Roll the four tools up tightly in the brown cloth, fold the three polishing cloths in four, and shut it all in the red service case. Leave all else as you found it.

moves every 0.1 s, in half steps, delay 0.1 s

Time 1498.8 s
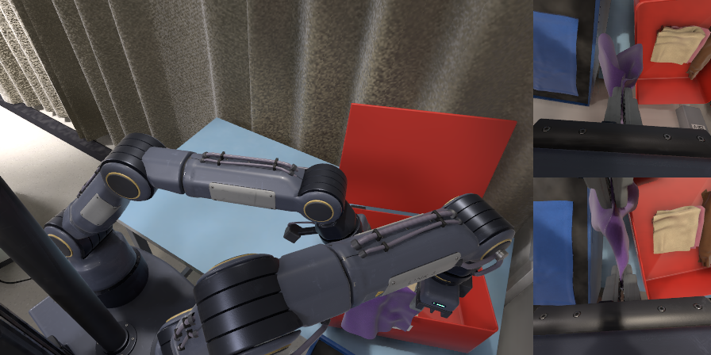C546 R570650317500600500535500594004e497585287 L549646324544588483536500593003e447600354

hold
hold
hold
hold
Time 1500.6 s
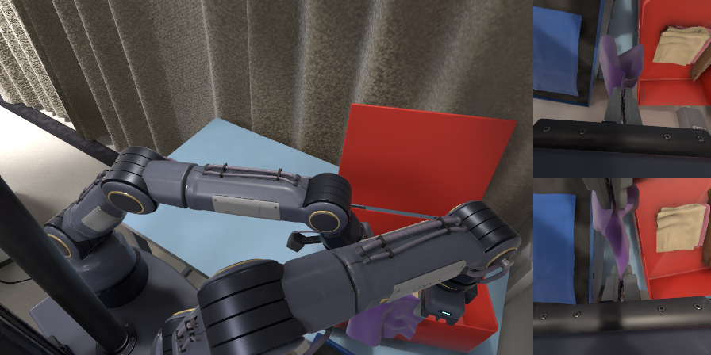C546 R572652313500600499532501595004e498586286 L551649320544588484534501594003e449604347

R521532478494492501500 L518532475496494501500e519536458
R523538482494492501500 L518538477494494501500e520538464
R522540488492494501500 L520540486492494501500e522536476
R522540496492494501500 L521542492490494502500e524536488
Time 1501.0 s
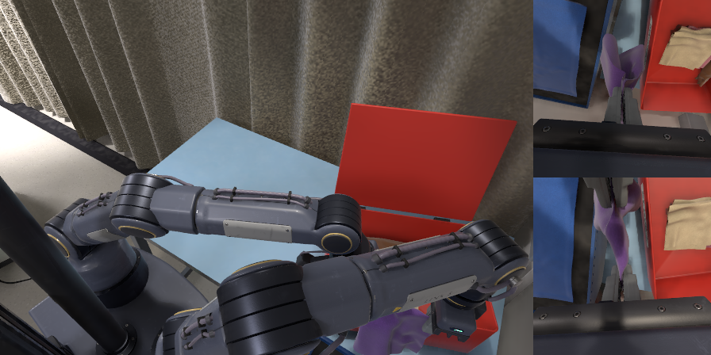C546 R577660309499600495528505596004e504588288 L555656315543588482530505595003e453611339

R523540504490494502500 L522542500488494502500e528534499
R522538510488496502500 L521538504488496502500e528530507
R521534515484496503500 L520534511486496502500
R522530519484496503500 L519530517485496505500
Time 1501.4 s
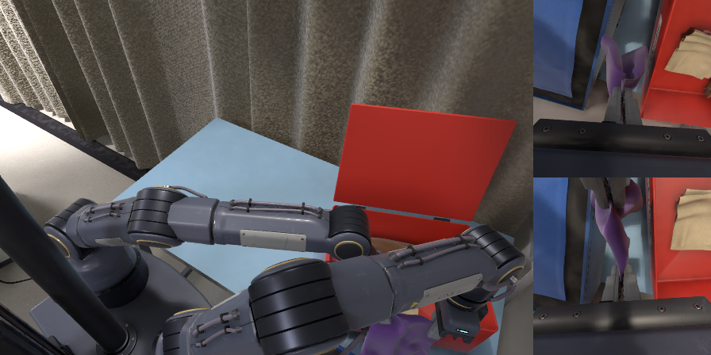C546 R582668311497599486524514596004e513591291 L561665316542588476526513596003e458617341

R520526523484496503500 L518526523483496505500
R517520526482498503500 L517522527483498505500
R513514530481498505500 L512514532482498503500
R510510533481498505500 L510510535480498503500
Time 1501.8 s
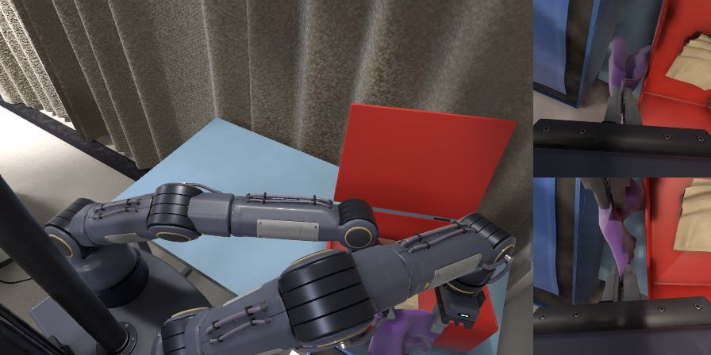C546 R586673316494596474522526594004e521597297 L565670322540586467524526594003e463621348

R508508533480500503500 L509506537480500503500
R508506533480500503500 L509506537481500505500
R508508535482500503500 L506508535483500505500
R507512531486500502500 L506512535485500505500
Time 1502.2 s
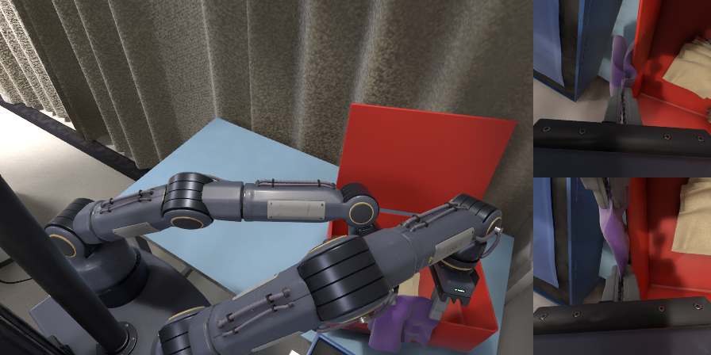C546 R589675323491592462521539590004e528602306 L567672329537582456522539590003e467624357

R505518528488500502500 L506516532486500502500
R506520525488500502500 L507520529488500502500
R506524525490500502500 L507524527492500501500
R506526523492500501500 L505526528492500501500
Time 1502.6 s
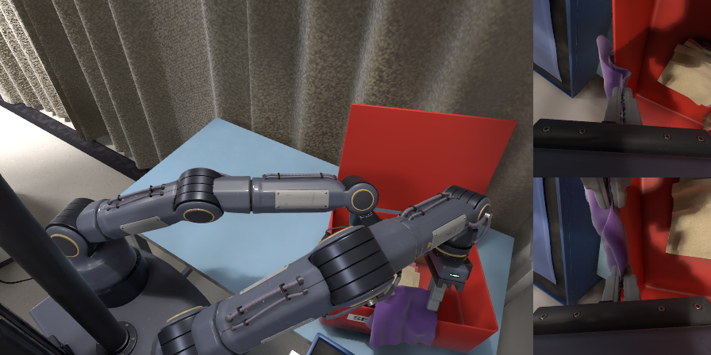C546 R591679329490589455520546586004e533608313 L570676335535578449522546586003e470629363

R503528518494500501500 L502526522494500501500
R503528516494500501500 L501528520494500501500
R502530514 L501532516
R502532512 L500534514
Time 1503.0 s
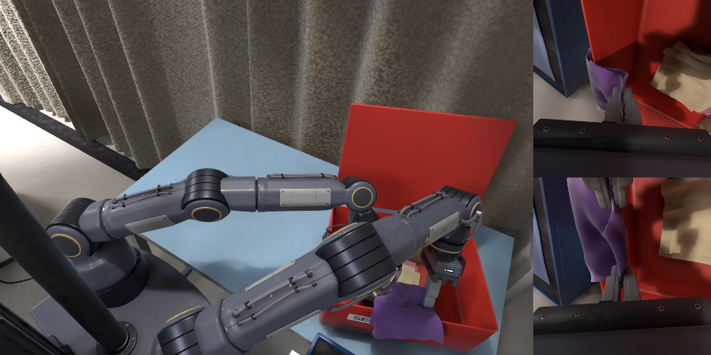C546 R592686333489587451520550584004e536613318 L571682340534577446521550584003e472634367

R499532508 L500530510
R499530506 L499530508
R499526504 L497526507
R499520504 L497520505
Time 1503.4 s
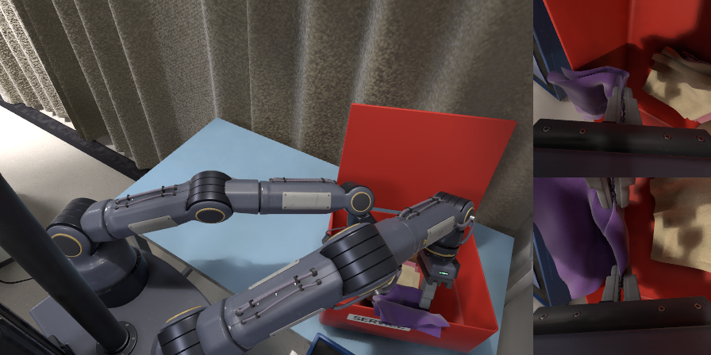C546 R592692334489587451520550584004e538616320 L571689342534577446521550584003e473636368

R498512502 L496512503
R498508502 L496508503
hold
hold
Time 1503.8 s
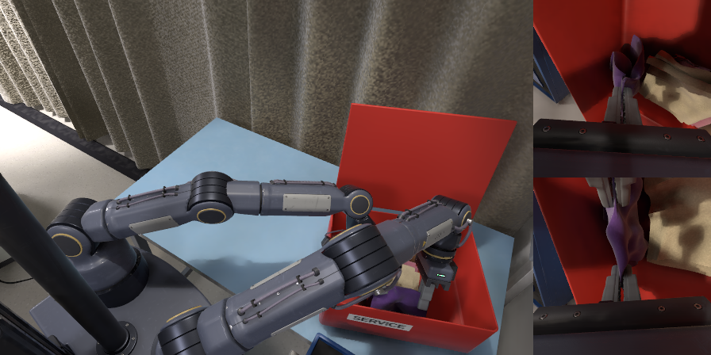C546 R593695335489587451520550584004e538617320 L571691342535577446521550584003e473637369

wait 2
R496498501 L496500503
R496500503 L499502504
R497504507 L499504508
R500506510 L500506512
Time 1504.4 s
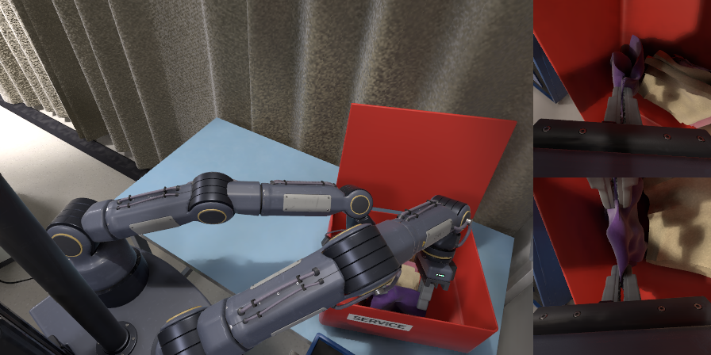C546 R593695335489587452520550584004e538617321 L572692343534577446521550584003e473638369

R500508514502500502500 L499508516502500500500
R499510518504500501500 L500512520504500499500
R501510518506500499500 L502512522506500499500
R501508520506500497500 L502512524506500497500
